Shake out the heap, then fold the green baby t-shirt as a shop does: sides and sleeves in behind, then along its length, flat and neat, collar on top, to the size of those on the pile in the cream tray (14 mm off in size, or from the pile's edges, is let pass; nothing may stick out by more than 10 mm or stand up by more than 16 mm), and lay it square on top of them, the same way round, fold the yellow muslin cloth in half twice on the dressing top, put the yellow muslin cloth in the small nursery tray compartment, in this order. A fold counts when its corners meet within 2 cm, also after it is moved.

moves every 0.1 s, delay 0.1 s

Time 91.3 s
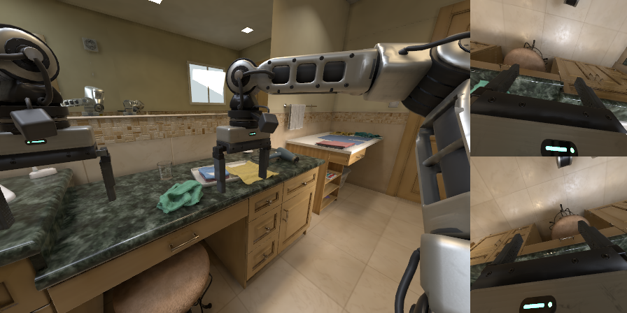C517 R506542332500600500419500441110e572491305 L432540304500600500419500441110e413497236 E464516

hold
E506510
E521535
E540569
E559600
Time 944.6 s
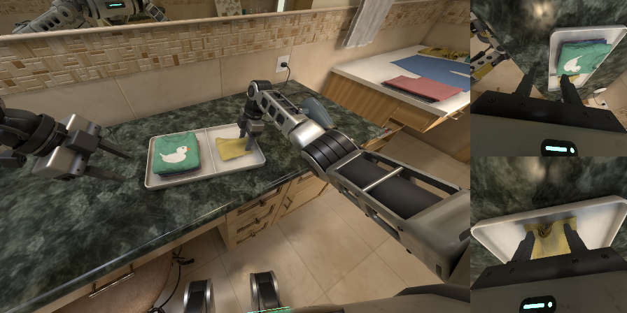C548 R510612366482598495531501405058e549560303 L436575308538589525493475597049e375550238 E494548

hold
R500503499499500500496
hold
R501503499
hold
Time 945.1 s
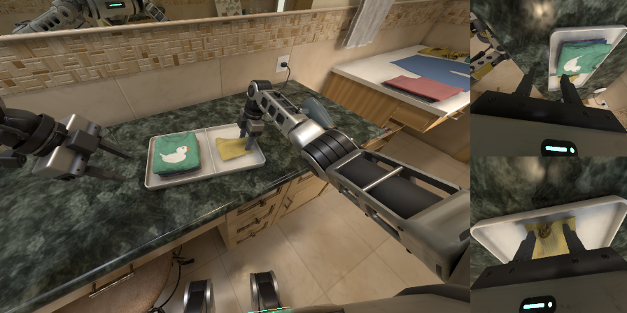C548 R510612366482598494531500405054e548560303 L436575308538589525493475597049e375550238 E494548

R501503499500500500497
hold
hold
hold
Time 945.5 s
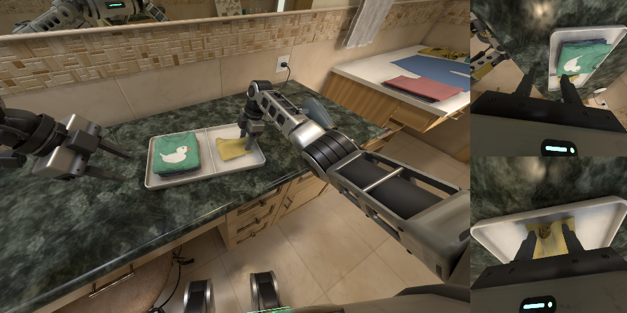C548 R510612366482598494531500405051e549560303 L436575308538589525493475597049e375550238 E494548

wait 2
R500503499500500500504
hold
R501503500499501500508
hold
R500503500500500500506
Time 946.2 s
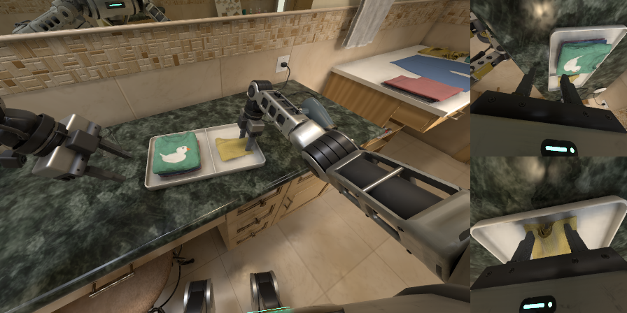C548 R510612366482598494531500405059e549560303 L436575308538589525493475597049e375550238 E494548

R500503500
R500503500500500500506
R500503501
R500503501500500500505
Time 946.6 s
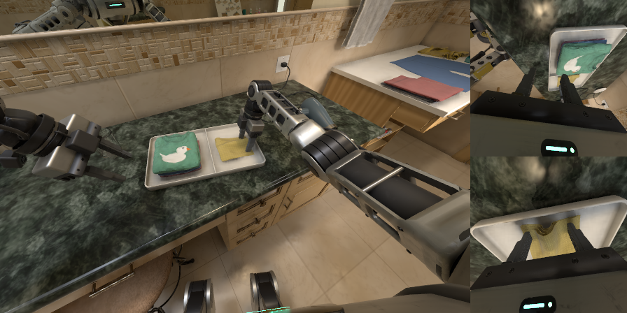C548 R510612366482598494531500405071e548560303 L436575308538589525493475597049e375550238 E494548

hold
R500503500500500500506
hold
hold
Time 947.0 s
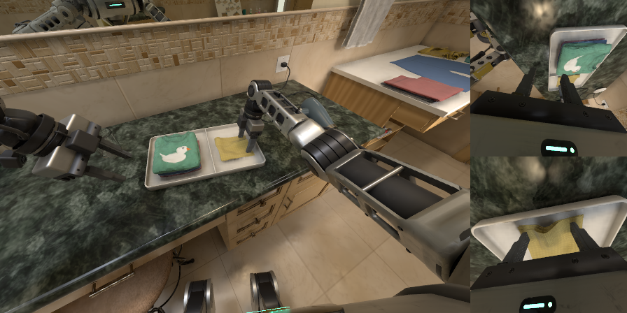C548 R510612367482598494531500405082e548560303 L436575308538589525493475597049e375550238 E494548

hold
R500503500500500500505
hold
R500503500500500500504
hold
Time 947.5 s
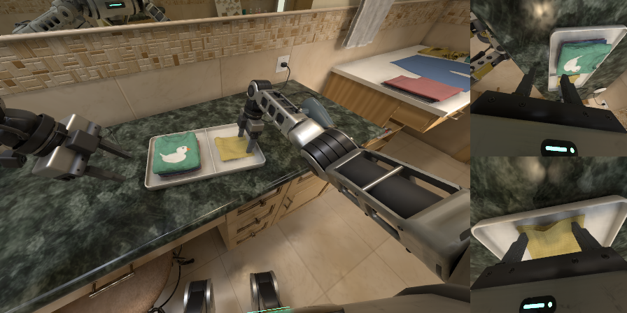C548 R510612367482598494531500405091e548560303 L436575308538589525493475597049e375550238 E494548

R500502501
hold
R500502500500500500504
hold
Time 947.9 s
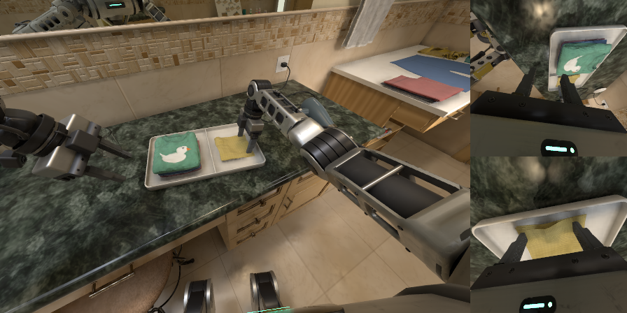C548 R510612367482598494531500405094e548559304 L436575308538589525493475597049e375550238 E494548

hold
R501501500
R501499500
R501497500
R500494500
R500491500
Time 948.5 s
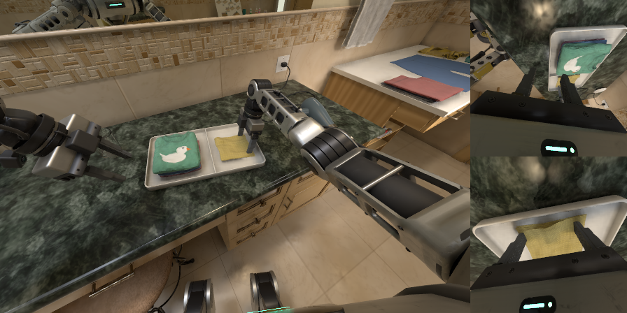C548 R510611367482598494531500405095e548559304 L436575308538589525493475597049e375550238 E494548

R500489500
R500490500
R500491500
R500492500
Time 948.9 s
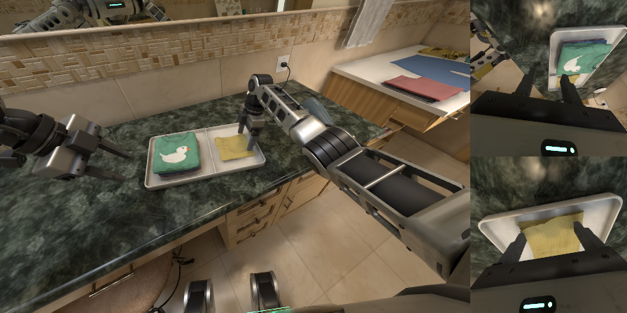C548 R510607367482598494531500405095e549558304 L436575308538589525493475597049e375550238 E494548

R500495500
R500498500
hold
hold
R499500502502497498497
